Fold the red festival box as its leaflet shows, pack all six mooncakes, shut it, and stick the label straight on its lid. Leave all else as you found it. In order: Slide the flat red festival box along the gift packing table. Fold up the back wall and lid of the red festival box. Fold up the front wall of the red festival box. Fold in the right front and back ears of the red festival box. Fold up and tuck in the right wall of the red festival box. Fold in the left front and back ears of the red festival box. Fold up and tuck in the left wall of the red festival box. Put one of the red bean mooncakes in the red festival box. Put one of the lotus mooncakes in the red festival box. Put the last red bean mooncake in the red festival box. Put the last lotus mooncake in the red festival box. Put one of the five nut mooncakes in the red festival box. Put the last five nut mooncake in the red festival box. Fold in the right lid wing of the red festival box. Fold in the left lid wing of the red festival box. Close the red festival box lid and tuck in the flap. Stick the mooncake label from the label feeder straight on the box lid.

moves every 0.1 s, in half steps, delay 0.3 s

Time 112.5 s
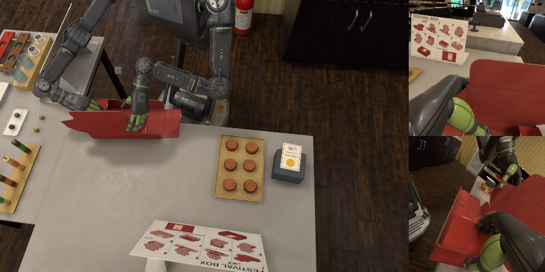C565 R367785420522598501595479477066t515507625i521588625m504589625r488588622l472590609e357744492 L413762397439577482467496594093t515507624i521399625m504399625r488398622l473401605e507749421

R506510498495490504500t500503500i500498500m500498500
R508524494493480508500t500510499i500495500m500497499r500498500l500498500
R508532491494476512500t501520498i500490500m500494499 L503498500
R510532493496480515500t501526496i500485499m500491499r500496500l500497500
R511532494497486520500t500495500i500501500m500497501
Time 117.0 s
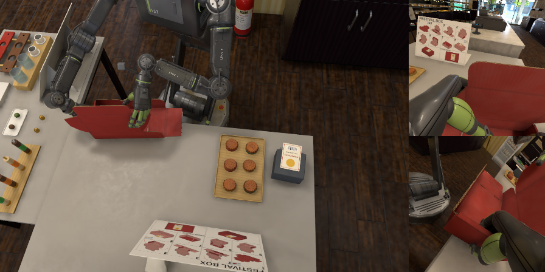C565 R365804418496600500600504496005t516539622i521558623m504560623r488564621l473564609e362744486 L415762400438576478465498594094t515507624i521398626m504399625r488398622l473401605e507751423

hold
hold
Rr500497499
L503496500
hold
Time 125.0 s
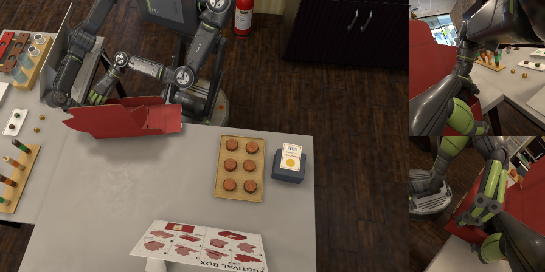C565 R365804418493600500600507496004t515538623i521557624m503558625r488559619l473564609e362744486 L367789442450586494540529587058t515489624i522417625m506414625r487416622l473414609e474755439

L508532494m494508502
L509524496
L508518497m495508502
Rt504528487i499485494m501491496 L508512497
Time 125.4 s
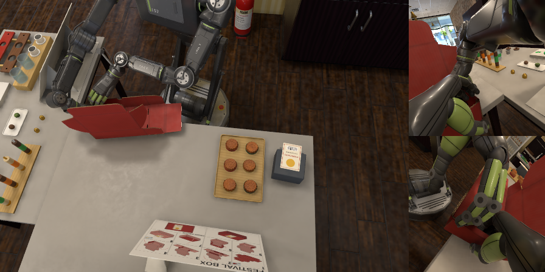C565 R365804418493600500600507496004t515538623i521557624m503558625r488559619l473564609e362744486 L367789442450586494540529587058t515489624i522417625m506414626r487416622l473414609e474755439

L507504500
L511496502m498505500
L521484504e508494487
Rt503526488i499483493 L529472505e511484474
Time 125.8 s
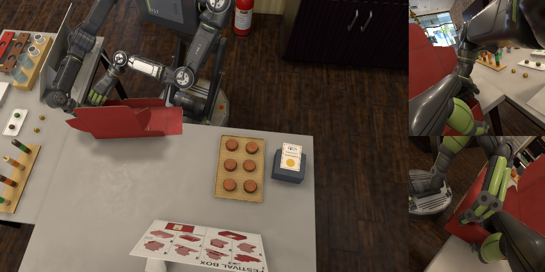C565 R365804418493600500600507496004t515539623i521557624m504559625r488559619l473564609e362744486 L368788442452587495540527588056t515489624i522417625m502418627r487416622l473414609e474754439

L533460507m501497498e512476466
L542458509m502496498e519480468
L564462504m502496499e539492468
L588470496502500499500m502498500e562500466
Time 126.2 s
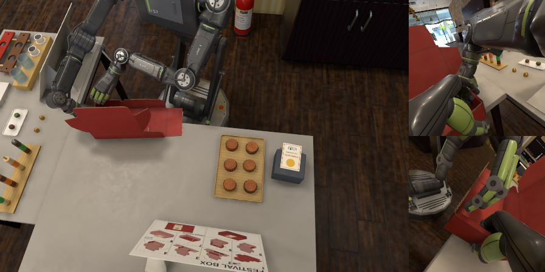C565 R365804418493600500600507496004t515539623i520557625m504559625r488559619l473564609e362745486 L372784442453588497540524589054t515489624i522417625m501422627r487417622l473414609e475753436

L598486481505498496500e577504466
R503500500 L597496466508494497500e584502469
R517500499500502500500 L597500462509492496500e586500475
R535500496500504500500 L596500465511488494500e583496480
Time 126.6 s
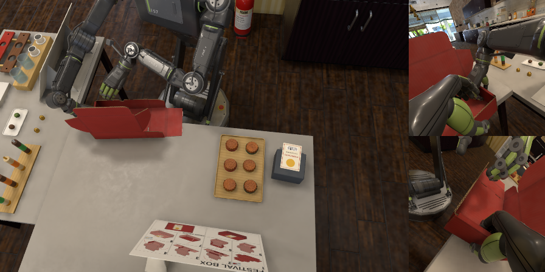C565 R365804418493600500600507496004t515539623i520557625m504559625r488559619l473564609e362745486 L387776442453588498539523589057t515489624i522417625m503418625r487417622l473414609e484751429

R552500496500506500500 L598494471512484493500e578494486
R562500496500508500500 L599490475512480493500e571494491
R569500495500508500500 L598486481512476493500e566494495
R574500494499508498500 L598484481511474492500e564494499
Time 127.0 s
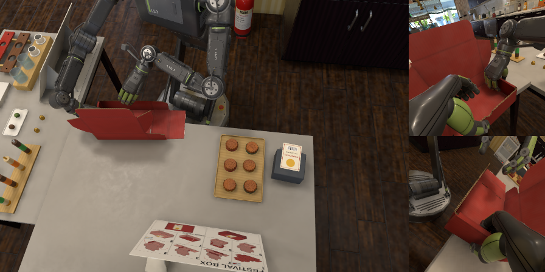C565 R369804417493600501600507494004t515539623i520557625m504558625r488559619l473564609e363746487 L407777434456590501533515593057t515489624i522417625m504418625r487417622l473414609e502751423

R572500496499508498500 L597484479511474492500e566490500
R565500496500510500500 L596486475510474493500e567484499
R556500498500508500500 L584492459506482491500e570474497
R543500497 L568498448502490489500e568468496
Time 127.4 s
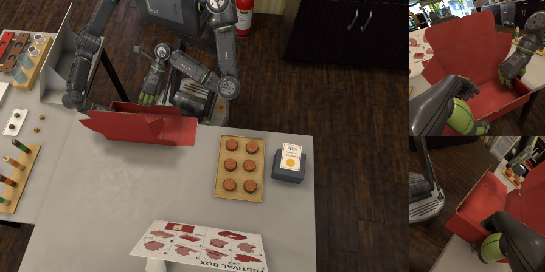C565 R384804416494600501599506489004t515539623i520558625m504558625r488558619l473564609e366750488 L429774430461592502516505599057t515489624i522417625m504418625r487417622l473414609e518749422

R524500499500502500500 L539500463
L515500486498498497500
hold
hold
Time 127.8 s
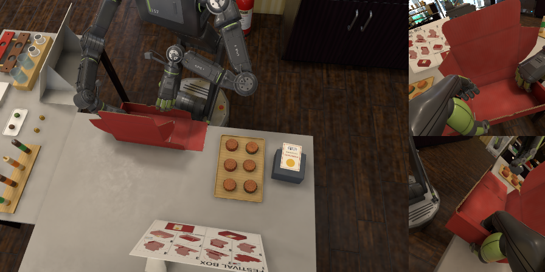C565 R394804415493600501599507484004t516539623i520558625m504558624r488558619l473564609e369754489 L446773421467594501505501600057t515489624i522417625m504418625r487417622l473414609e533744421

hold
hold
L500498503
hold
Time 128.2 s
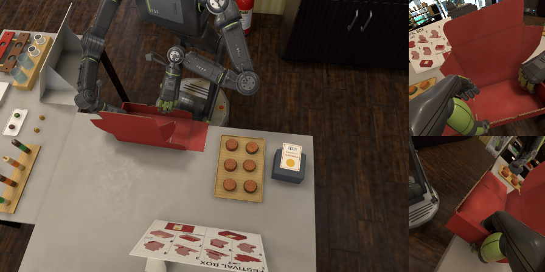C565 R395804415493600501598507484004t516539623i520558625m504558624r488558619l473564609e369754489 L446773420467594500505502600057t515489624i522417625m504418625r487417622l473414609e535743421

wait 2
R498500504500498500500
R499500506500496500500t502527487m500491495r500498499
R499500508500494500500
R499500508500494500500t501521492i500486495m501493497r500499500
R499498506t500507497i500495498m501498499
Rt500499500i500501500m501501500r500502500l500501500
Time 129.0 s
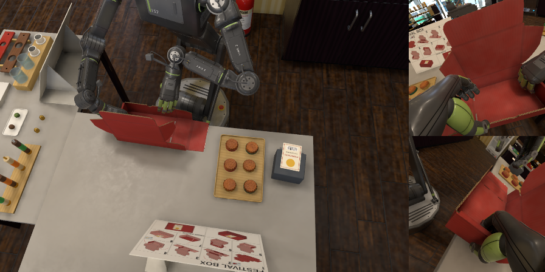C565 R395804415494600501599507485004t515539623i520558625m504558624r488558618l473564609e369754489 L446773420467594500505502600057t515489624i522417625m504418625r487417622l473414609e534743421

R500498503t500497500i500503500m500503500r500504500l500504500
Rt500497500i500503500m500504500r500504500l500502500
Rr500501500l500499500
Rt500493500i500505500m500505500r500502501l500502500
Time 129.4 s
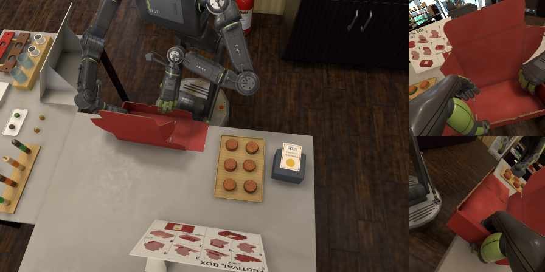C565 R395804416494600501599506488006t516538623i520559625m504559625r488558619l473564609e369754489 L446773420467594500505502600057t515489624i522417625m504418625r487417622l473414609e534743421

R500496503t500492501i500505500m500505501r500504502l500503500
Rr500505502l500504500
R501496502t499496501r500504502
R501490502t499495500i501503500m500503500r500505501l499504501 L500500503
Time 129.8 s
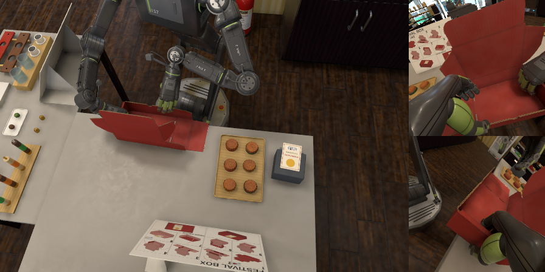C565 R395804416494600501599507488014t516534623i520563625m504563625r488561619l473566609e369754489 L446773420467594500505502600057t515489624i522417625m504418625r487417622l473414609e534743421

R501456502498500497500
R501420502498502494500t500495500i500504500m500504500r500505500l500504500 L500498503
R509410498500504493500i500503500m500503500
R523424497500502493500t500496500i500504500m500504500r500504500l500503500
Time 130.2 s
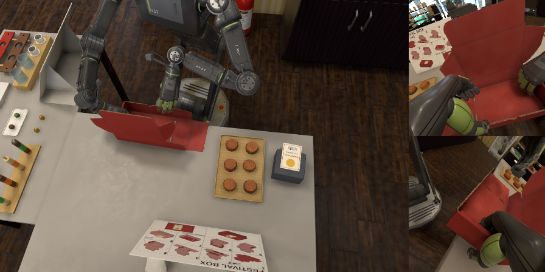C565 R395803416494600501599506488026t515527624i521567625m504567625r488567621l473570609e369754489 L446773420467594500505502600057t515489624i522417625m504418625r487417622l473414609e534744421

R545448493499502496500
R566472488t500497500i500503500m500503500r500503500l500503500
R576496485
R573516487
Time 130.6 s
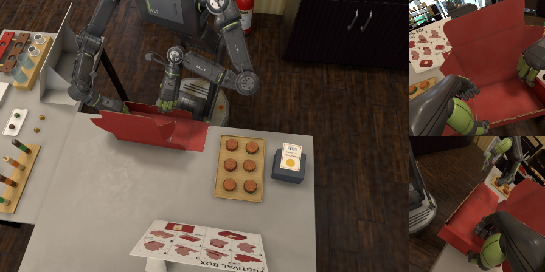C565 R397786416498600500599502486035t515522624i521572625m504572625r488572621l473574609e366751488 L446773420467594500505502600057t515489624i522417625m504418625r487417622l473414609e534744421

R552540493r500501500
R530560497
R513574500
R504578502
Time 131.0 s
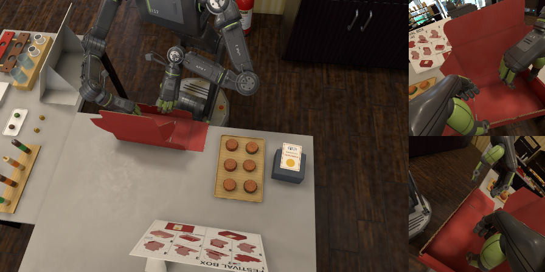C565 R412785412499600500599501485041t515519624i521575625m504575625r488575621l473577609e373752483 L446773420467594500505502600057t515489624i522417625m504418625r487417622l473414609e534744421

R500564503
R498544501
R500522503
R498510504
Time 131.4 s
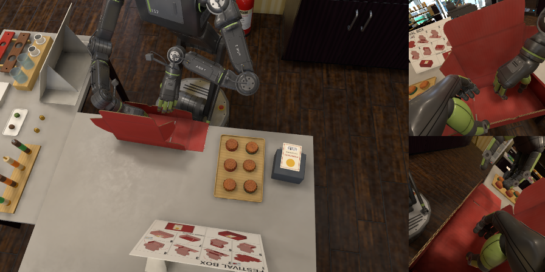C565 R416800412499600501599501485041t515519624i521575625m504575625r488576621l473577609e378756484 L446773420467594500505502600057t515489624i522417625m504418625r487417622l473414609e534744421

Rm500501500
hold
Ri500501501
R498514504m500502501
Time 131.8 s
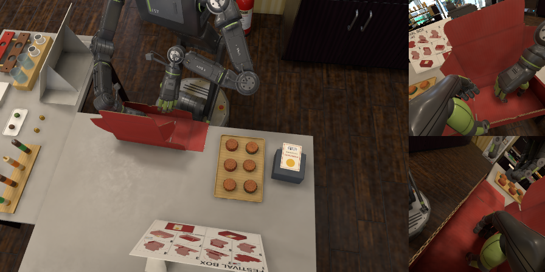C565 R416805412499600500599501485041t515518624i521574625m504574625r488576621l473577609e379757485 L446773420467594500505502600057t515489624i522417625m504418625r487417622l473414609e534744421

R498518504
R498520504i500502501m500501501
R498522504m500501500
Ri499503500
hold
Rt499502501i499504501
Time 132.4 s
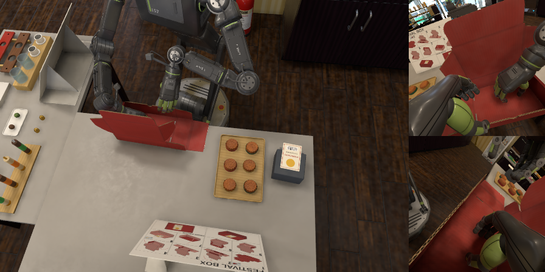C565 R416805411500600500599500485042t515518624i521573625m504575625r488576621l473577609e379757484 L446773420467594500505502600057t515489624i522417625m504418625r487417622l473414609e534744421

Rt499502501i499504501
Rt499503501i499505501
R495524504
hold
Rt499502500i499505501m500499500 L499500498
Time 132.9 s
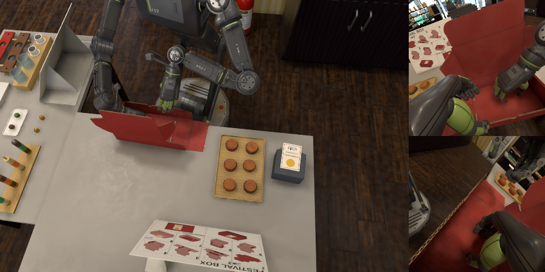C565 R416805411499600500599501486042t515518625i521574625m504576625r488576621l473577609e379757484 L446773420467594500505502600057t515489624i522417625m504418625r487417622l473414609e534744421

R494524502 L496500495 B499499502
R490524500500502500500 L493500490502502499500 B497498505
R485524496500504500500 L488498487500504500500 B494497509
R480524493500506500500t498502499 L484496485500506500500 B492495512
R478524491500508500500 L483498483500506500500 B490494515
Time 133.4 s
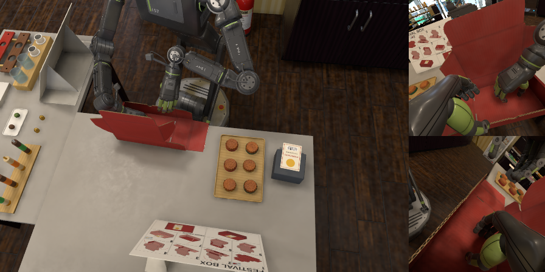C565 R416805411499600500599501486041t516519625i521575625m504575625r488576621l473577609e379757484 L446773420467594500505502600057t515489624i522417625m504418625r487417622l473414609e534744422

R475524489500508500500i499505500 L479498478500506500500 B489493517
R472524488501508502500t498502500 L478500476500506500500 B488492518
R474524486499510503500t497502500 L479500476500508500500 B487492518
R472524487498510501500 L476498475500508500500 B487492518
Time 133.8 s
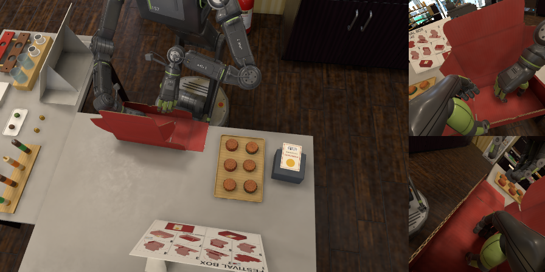C565 R416805411500600500599500486041t516518624i521574625m504575625r488576621l473577609e379756484 L446773420467595500505501600057t515489624i522417625m504418625r487417622l473414609e536743427

R474524489500508500500i499505501 L478496476498506501500e491490489 B488493518
R475524490501506502500 L480500479500506500500 B489493516
R479524492501506502500 L483500480500506500500 B491494514
R483524494 L488500484501504502500 B493495511
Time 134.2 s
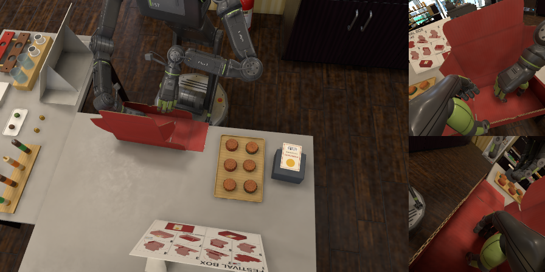C565 R416805411500600499599500485041t515519624i521575625m504575625r488576621l473577609e380754484 L446773420468595500505501600057t515489624i522417625m504418625r487417622l473414609e538741435

R486524496501504502500 L491500489 B495497508
Ri500504501 L496500493500502500500
hold
Rm500501501
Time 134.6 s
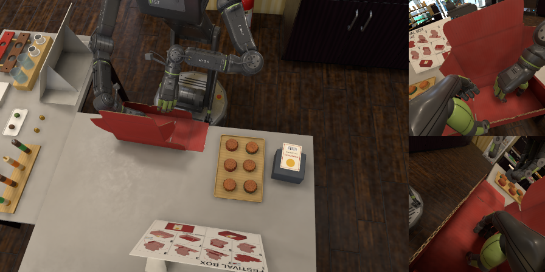C565 R416805411500600500599500486041t515519624i521576625m504575625r488576621l473577609e380752484 L446773420467594500505501600057t515489624i522417625m504418625r487417622l473414609e539740442

Rt497501501
L499500498
hold
hold
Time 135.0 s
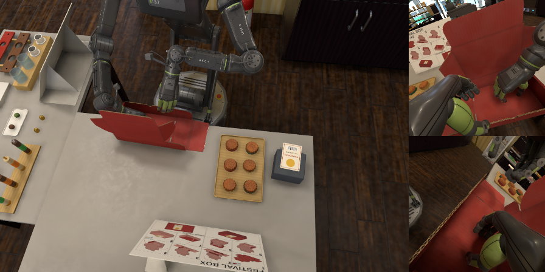C565 R416805411500600500599500485041t516519624i521575625m504575625r488576621l473577609e380752484 L446773420467594500505501600057t515489624i522417625m504418625r487417622l473414609e539740443

Rt496500500
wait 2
R497508504t496499499m500502500l500501500 L515498489500494500500
R501492506503502498500t496494499i500509500m500506500r500505500l500505500 L532496480501488502500
R518486511510506497500t498493499i500510500m500508500l500505500 L540494478501484502500
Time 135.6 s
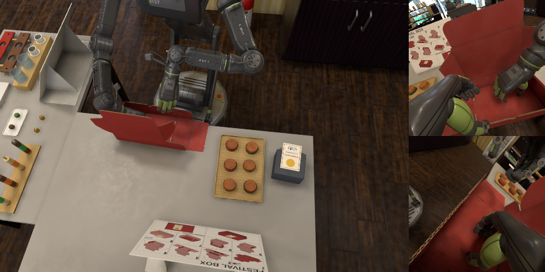C565 R416805411499600500599501485041t516519625i521575625m504575625r488576621l473577609e380752484 L446773420467594500505501600057t515489624i522417625m504418625r487417622l473414609e539740443

R537484516514510497500t502495500i500506500m500505500r500505500l500504500 L540492482501484502500
R548492524518514495500t503492501i500505500m500507500r500508500l500505500 L541492484501484502500
R548502528518514495500i500502500l500505500 L539494483501486502500
R537506534514510497500t501494500i500503500m500505500r500506500l500504500 L522494490
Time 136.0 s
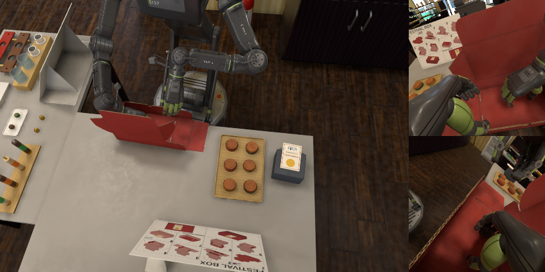C565 R418803412501600505598500482054t512514624i521584626m504582626r488580621l473582609e380753484 L452772415466594498496501600057t515489624i522417625m504418625r487417622l473414609e543739444

R525506536510506497500i500501500l500502500
R511506535 L498498501
R505504534502498499500
R500502530500496500500l500501500
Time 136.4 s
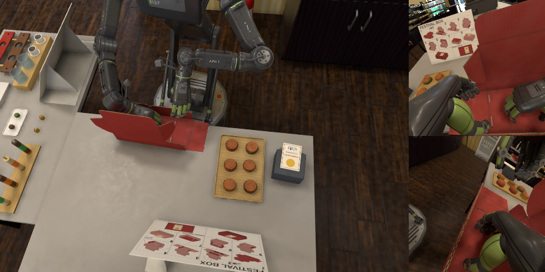C565 R428804419504599516597500474066t515506625i521588626m504588626r488588621l473588609e383756486 L459771412466594496488500599057t515489624i522417625m504418625r487417622l473414609e548738446

R500502525500496500500
R499502519501496502500l500502500
R497502515501494502500
R496502514
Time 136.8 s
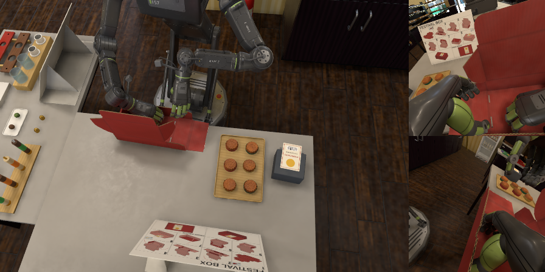C565 R429804425505598516597499475068t515506624i521588626m504588625r488589621l473589609e381759491 L458771412466594496488500599057t515489624i522417625m504418625r487417622l473414609e548738446

R497502511502496499500i501500499
hold
R497502502501498502500t500501500
R494502485 L499498503
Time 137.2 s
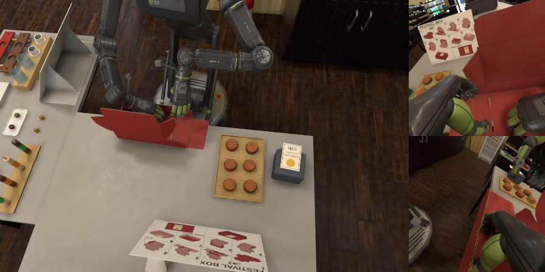C565 R429804427505598517597499477068t515505624i521588626m504588625r488589621l473589609e380760492 L458771412466594496488500599057t515489624i522417625m504418625r487417622l473414609e548738446

R489502467499498503500t500504500i500496501m500496500r500496500l499498500
R479504462495498503500t501508500i500494501m499498500
R469506465489496504500t501518499i499489500m499495500r500493500l499495500
R459506468484496504500t502529495i499483498m499491499r500495500l499497499
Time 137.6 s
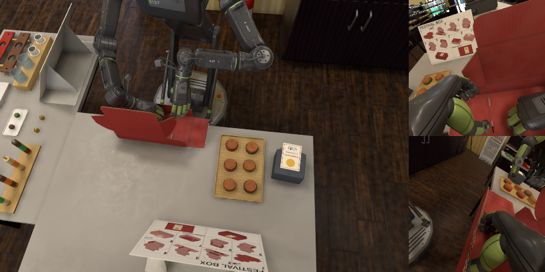C565 R429804426505598517598499479067t515506624i521588625m505588625r488588621l473589609e381759491 L458771413466594496488500599057t515489624i522417625m504418625r487417622l473414609e548738446

R453508469485494506500t503536490i499478496m499485499r500493500l499496498
R451508470485494506500t503530489i500480495m500483498r500494500l500496498
R456510474485494506500t498482504i501507502m499495502
R469518485489496504500
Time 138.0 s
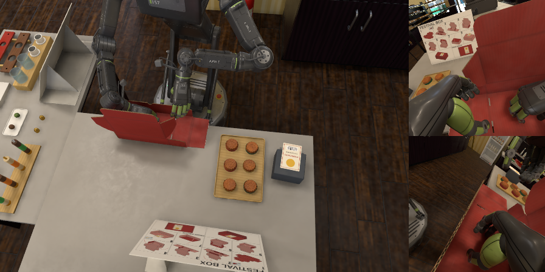C565 R423805418503600509598499482032t516530622i520572624m505582624r488581621l473581611e381756487 L459771412466594496488500599057t515489624i522417625m504418625r487417622l473414609e548738446

R484528495m499504504
R491532500t498485503i500512502m499504503
Rt498484503i500513502
Rt497481503i500514502m499505503
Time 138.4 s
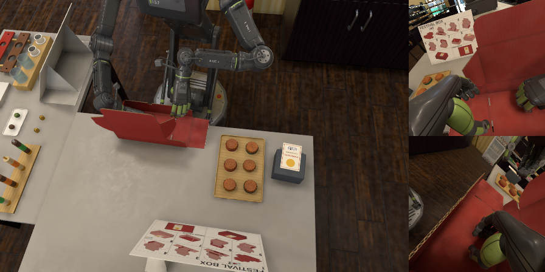C565 R416805413501600500599499486023t517531622i521566624m504573624r488576622l473578609e379753486 L458771413466594496488500599057t515489624i522417625m504418625r487417622l473414609e548738446

Rt497479503i500514502m499506503
Rt496478503i500514502m499507503
Rt495476502i500513501m499508502
Rt495475501i499512501m499508502 L496500497
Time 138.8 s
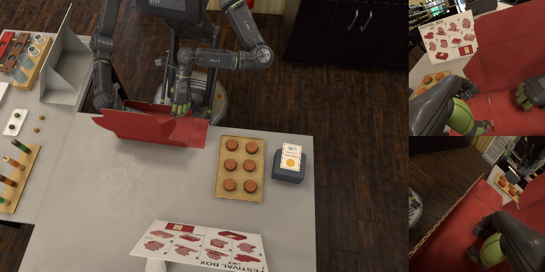C565 R417805412501600499599499486027t517529622i521571624m504571625r488576622l473578609e380753485 L459771413466594496488500599057t515489624i522417625m504418625r487417622l473414609e548738446

Rt495474501m499509502 L494500494
Rt494474501
Rt495477501m500508502
Ri500505501
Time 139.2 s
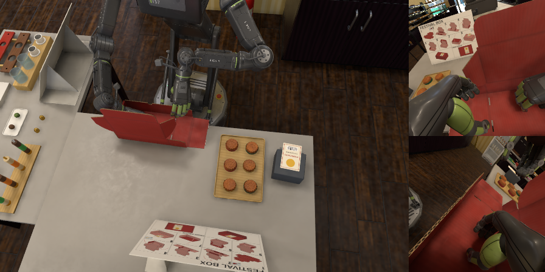C565 R417805412501600500599499486037t517523623i521578625m504573625r488576622l473578609e380753485 L459771413466594496488500599057t515489624i522417625m504418625r487417622l473414609e548738446

R488536507t494478500
Ri501500500
R486534508t493481499i501499500
R486532508t493482499i501498500
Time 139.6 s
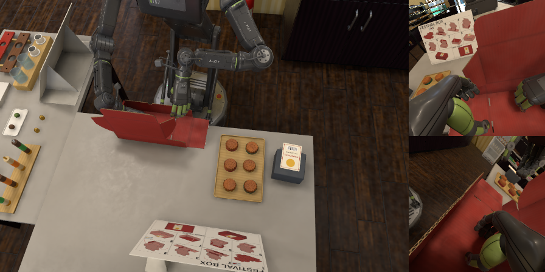C565 R417805412500600500599500486046t517517625i520582626m504576626r488576622l473578609e380753485 L459771412466594496488500599057t515489624i522417625m504418625r487417622l473414609e548738446

Rt493484499i500497500
Rt495489499i500496500m500504501 L497500499
Rt498499500i500493500
R489530509t500503500i500492499m500502501
Rt501506500i500490499
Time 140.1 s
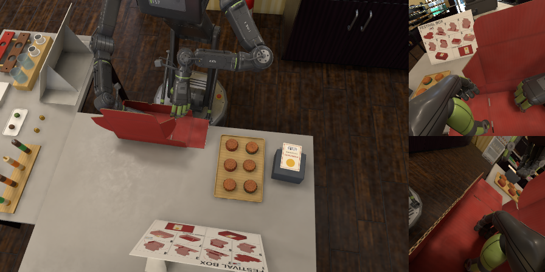C565 R417805412501600499599499485061t511504625i521582626m504578626r488576622l473578609e380753485 L458771412466594496488500599057t515489624i522417625m504418625r487417622l473414609e547738445

Rt502510500i500489499m500501501
Rt503513500i500489499
Rt503516500i500489499m499499501
Rt504518500i500489499
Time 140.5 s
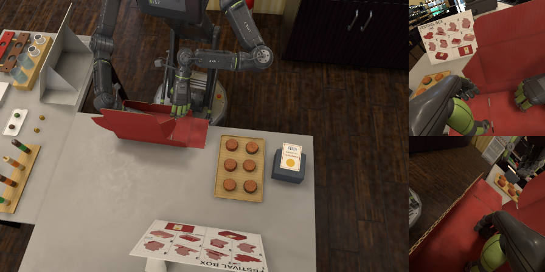C565 R417805412501600499599499485062t511503624i521580626m504578625r488576622l473578609e380753485 L458771412466594496488500599057t515489624i522417625m504418625r487417622l473414609e548738446

Rt505520500m499496501 Le493524513
Rt506522499i500500501m500494501 Le486546524
Rt506523499i500505501m500493501 L497500499e480554530
Rt506522498i500506500m500491500 Le476554532
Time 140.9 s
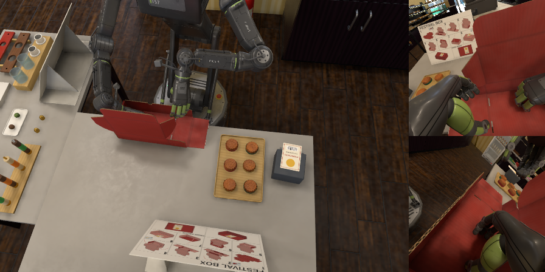C565 R416805412500600499599499486054t511506624i521569625m504581625r488576622l473578609e380753485 L458771412466594496488500599057t515489624i522417625m504418625r487417622l473414609e548738446

Rt506519498i500506500m499490500 Le476552534
Rt505517498i500504500m499489500 Le474550535
Rt505516498i500501500
R496530509m500492500
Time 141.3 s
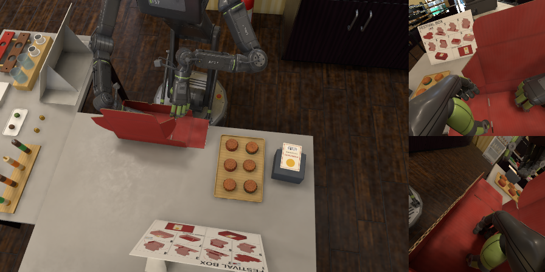C565 R416805412500600499599500486045t514517624i521573625m504581626r488576622l473578609e380753485 L458771412466594496488500599057t515489624i522417625m504418625r487417622l473414609e544748451

Le495506503
Rt504511498
Rt503507499m501495500
Rt502505499i500501501m501496500 L498500497
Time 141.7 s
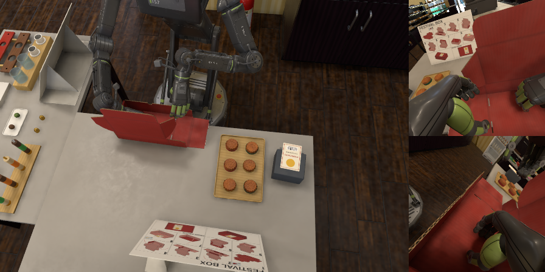C565 R416805412500600499599500486036t516524624i521575625m503574625r488576622l473578609e380753485 L458771412466594496488500599057t515489624i522417625m504418625r487417622l473414609e541755456

Rt501502500 L496508472499502498500
Rt501500500m501497500 L496514447497506499500
Rt501498501 L503512439
Rt500497501i500502501m500501500 L514504444
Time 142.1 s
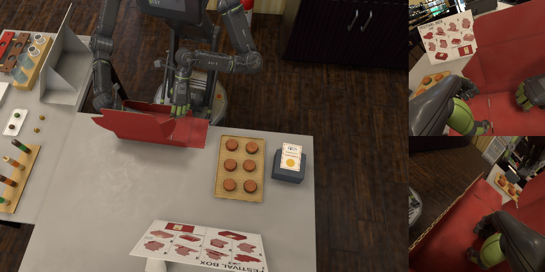C565 R416805412501600499599499486031t517527623i521574625m504572625r488576622l473578609e380753485 L458772411466594496488500599057t515489624i522417625m504418625r487417622l473414609e540756456

Rt500495502 L516500450m501499500
Rt500493502m500503501 L511500450
Rt500492502m500503501 L500502452
Rt499490501m500503500 L491502452e485488481
